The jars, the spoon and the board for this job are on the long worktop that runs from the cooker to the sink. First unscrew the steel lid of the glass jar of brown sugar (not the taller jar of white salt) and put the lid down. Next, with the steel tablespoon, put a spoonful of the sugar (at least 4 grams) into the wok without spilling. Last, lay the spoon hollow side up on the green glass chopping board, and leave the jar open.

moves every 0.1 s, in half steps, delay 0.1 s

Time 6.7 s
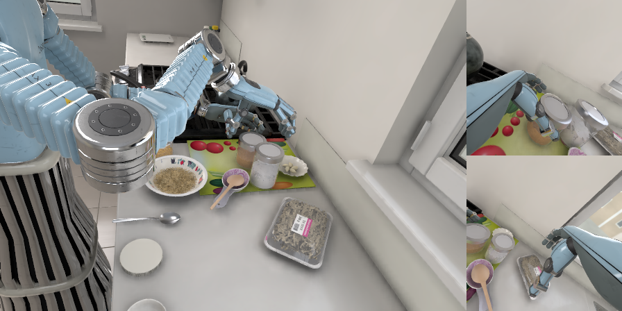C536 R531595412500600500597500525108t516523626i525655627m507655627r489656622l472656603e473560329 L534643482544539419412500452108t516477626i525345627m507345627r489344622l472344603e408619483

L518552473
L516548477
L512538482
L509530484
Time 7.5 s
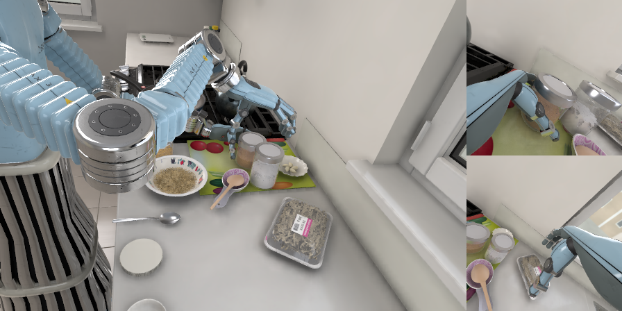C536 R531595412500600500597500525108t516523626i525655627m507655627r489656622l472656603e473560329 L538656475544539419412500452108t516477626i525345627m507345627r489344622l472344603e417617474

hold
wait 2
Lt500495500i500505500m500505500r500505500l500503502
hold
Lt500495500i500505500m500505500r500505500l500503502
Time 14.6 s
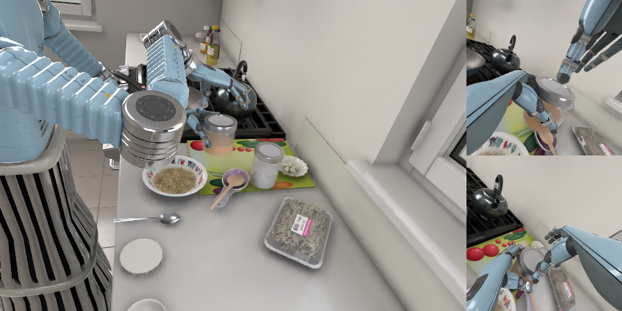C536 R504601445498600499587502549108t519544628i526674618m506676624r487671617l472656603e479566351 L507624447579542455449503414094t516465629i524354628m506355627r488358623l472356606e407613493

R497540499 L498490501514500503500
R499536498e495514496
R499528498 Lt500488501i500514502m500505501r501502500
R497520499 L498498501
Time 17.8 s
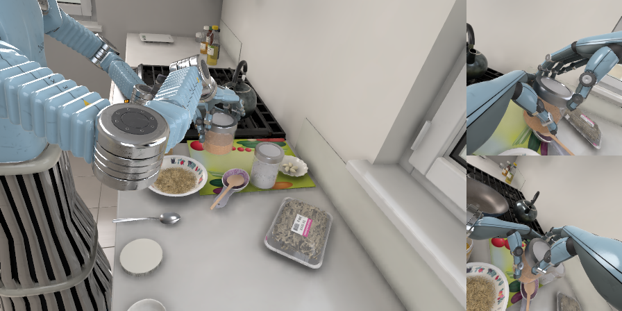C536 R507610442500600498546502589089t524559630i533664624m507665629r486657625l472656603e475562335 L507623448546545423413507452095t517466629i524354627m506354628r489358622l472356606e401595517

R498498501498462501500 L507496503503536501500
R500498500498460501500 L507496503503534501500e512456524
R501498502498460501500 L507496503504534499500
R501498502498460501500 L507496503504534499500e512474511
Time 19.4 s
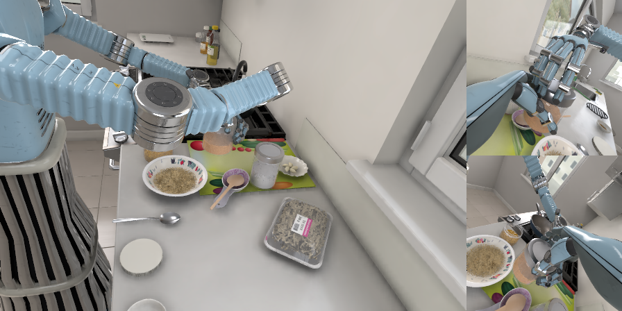C536 R512609443501600499444501583089t523558630i536663625m508664630r487656625l472656603e481563366 L508623449462546420412508546093t516464629i525354628m507354628r489358622l472356606e421591508

R501486504500476500500 L504498499500520500500
R498492501499484498500 L502494499500512500500
L499496498500506500500
hold
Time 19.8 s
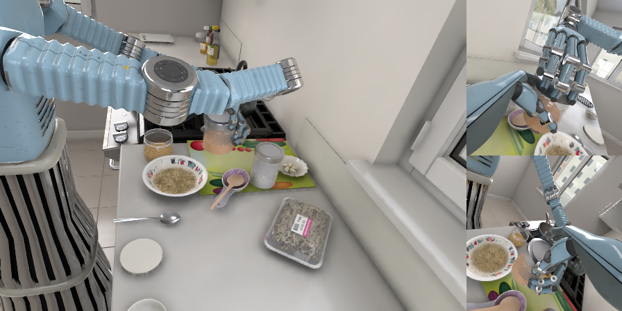C536 R512608443501600499434501575089t523558630i536663625m508664630r487656625l472656603e481560376 L508623449454546424417508555092t515463630i525354628m507354628r488358622l472356606e428589503

hold
R500500500
hold
hold
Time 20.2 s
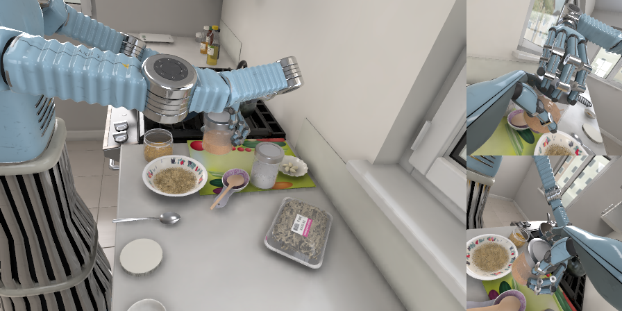C536 R512608443501600499434502575089t523558630i536663625m508664630r487656625l472656603e481560376 L509623449454546424417508555092t515463630i525354628m507354628r488358622l472356606e428589503

hold
hold
hold
L497498499
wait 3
R499494498
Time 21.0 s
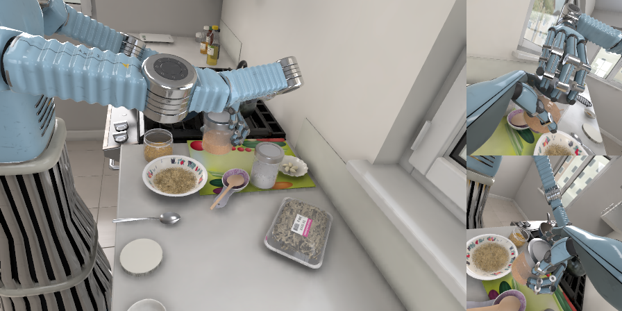C536 R512608443501600499434502575089t523558630i536663625m508664630r487656625l472656603e481560376 L508623449454546424417508555092t515463630i525354628m507354628r488358622l472356606e428589503

R499488498
R499478496
R498472487500504500500 L498498501t502490501i499514502r500503501
R500466461500514500500e508490424 L498498508500494500500
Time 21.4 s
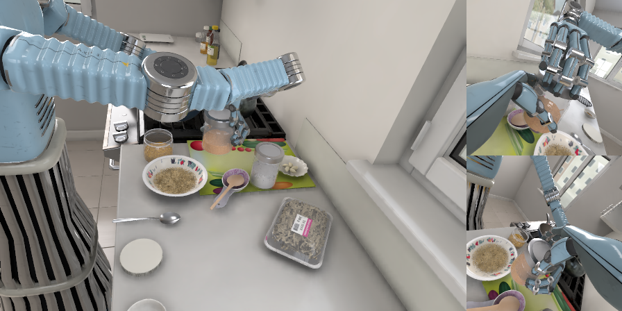C536 R512604442502600499435502576089t523558630i536663625m508664630r487656625l472656603e481558373 L508624449454546424417508555092t516463630i525354628m507354628r488358622l472356606e428589503

R501466431500522500500e505494387 L497500517500486500500
R499478411501524502500e491504375 L493502529500476500500
R498494406501526502500e481508377 L489504540500468500500e431522538
R497518407501526502500e472514386 L491506547500466500500e427522536
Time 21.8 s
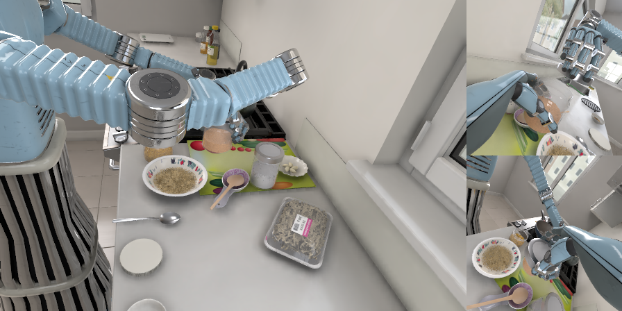C536 R512600422501600499452502588089t523558630i536663625m508664630r487656625l472656603e480558347 L508625456470546417408507538093t516464629i525354628m507355628r488359622l472356606e417592510

R495536409501524502500 L498508546500464500500e437514529
R495546409501524502500 L510508539500464500500e450512520
R495546409500524500500 L521512534499464498500e464512508
R495548409498522501500 L527516532497464499500
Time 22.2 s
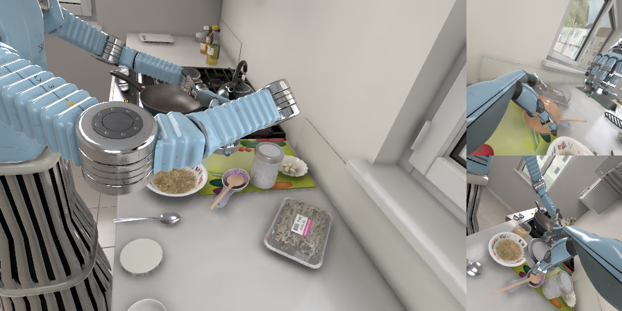C536 R512609405501600499467502594089t523558630i536663625m508664630r487656625l472656603e470562325 L511627464491546412401508514093t516464629i525354628m507355628r488359622l472356606e406595515

R496546410499522503500 L531516530498464501500
R497550407501524502500 L532516529500464500500
R496548403500524500500 L532516529500464500500
R494548404497524499500 L534514528500464500500
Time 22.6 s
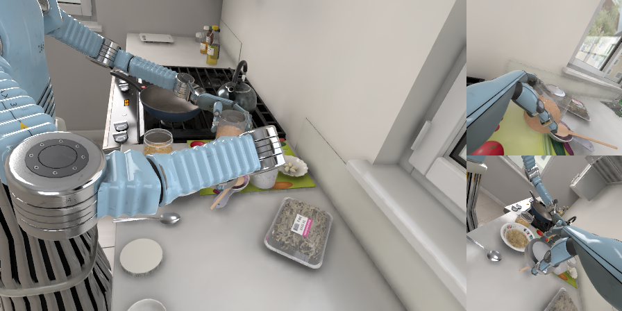C536 R511620382500600499487501599089t523558630i536663625m508664630r487656625l472656603e459564310 L521631472518545413402507483093t516464629i525354628m507355628r488359622l472356606e403597514

R495548409497524499500e449492450 L534516528502464499500
R496546410500524500500 L532516529502462499500
R496548413500522500500 L534518528500462500500
R495554423500520500500 L533522523500466500500
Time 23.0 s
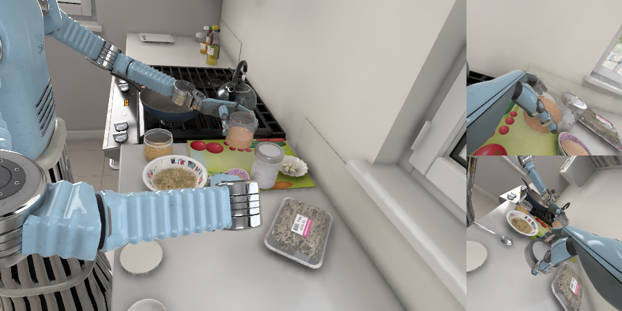C536 R510631362500600499505501600089t523558630i536663625m508664630r487656625l472656603e448564301 L529635478542545421410507456093t516464629i525354628m507355628r488359622l472356606e405598512

R498562438500518500500 L534534518500470500500
R499572460498514501500 L534550513502474499500
R501578477497510499500 L533558509502480499500e520560420
R503580483499508498500 L525556505500484500500
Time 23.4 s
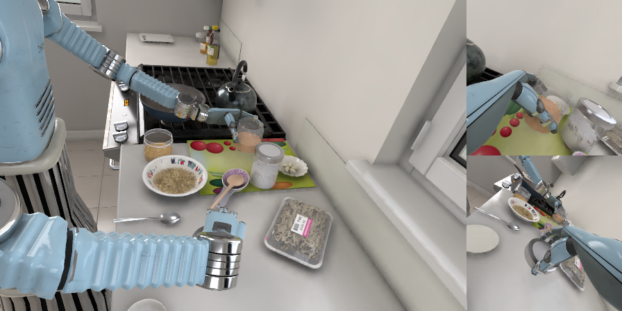C536 R510645354499600498514502599089t523558630i536663625m508664630r487656625l472656603e443571300 L537645481554545429419508442093t516464629i525354628m507355628r488359622l472356606e410607501

R501578484500506500500e503540518 L517548503500488500500
R498564490500504500500 L509534499
R499546496499504498500 L502528499501498502500
R499532498 L497518499
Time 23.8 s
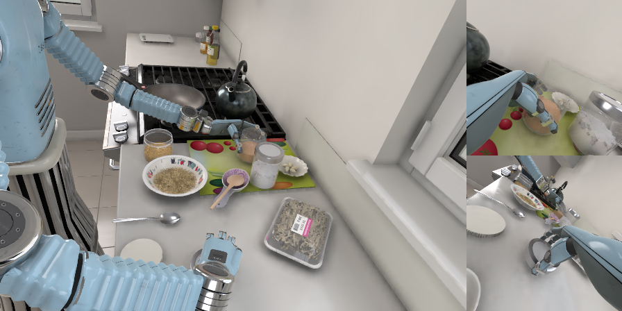C536 R510660352499600499518501598089t523558630i536663625m508664630r487656625l472656603e444579303 L539653482558546432422508438093t516464629i525354628m507355628r488359622l472356606e412615486

R500520500 L497512499
R500512500 Lt500489501i499513502r501503500
R500508500
R500504500
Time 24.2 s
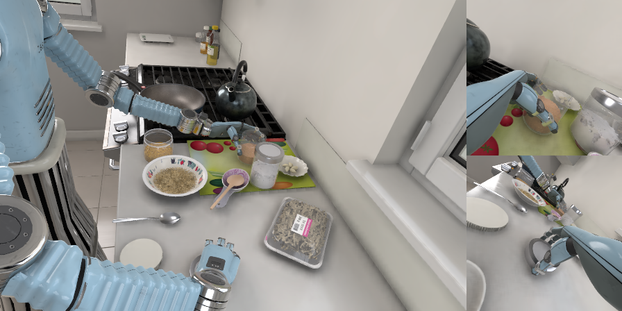C536 R510663352500600499518501598089t523558630i536663625m508665629r487656625l472656603e444582305 L539654482558546433422508438093t517464629i525354628m507355628r489359622l472356606e412616483

L497504502
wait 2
Rt499494501i502508495m500507498r499507498
Rt500498500i502509494m500509496r497510496
Rt500499500i501509494m499510495r496510495
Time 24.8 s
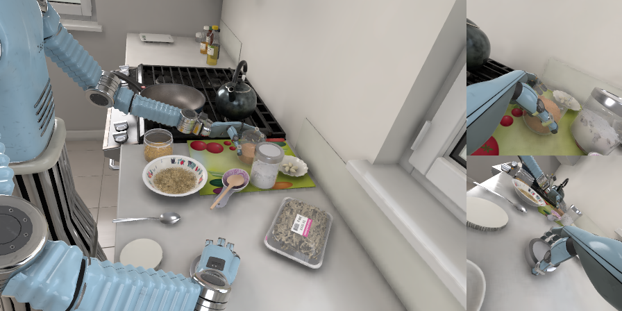C536 R510663352500600499518501598094t522557631i537666623m508668629r487659624l472656603e444582305 L539654482558546433422508438093t517464629i525354628m507355628r489359622l472356606e412616483

Ri499507496m499508496r498509495
Rt500500501i499503499m500503499r500505498
Ri499500501m500501501r502502500
Rt500499500r501501501 Lt498488501r500502501
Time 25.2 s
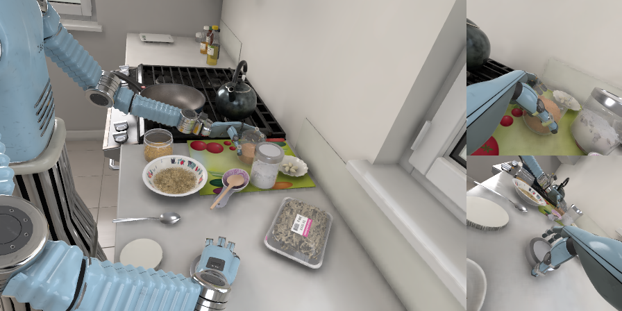C536 R510664352500600498518502598103t522556631i537674618m508676625r484670619l472656603e444582305 L539654482558546433422508438093t517464629i525354628m507355628r489359622l472356606e412616483

Ri500498501r501502500
hold
hold
hold
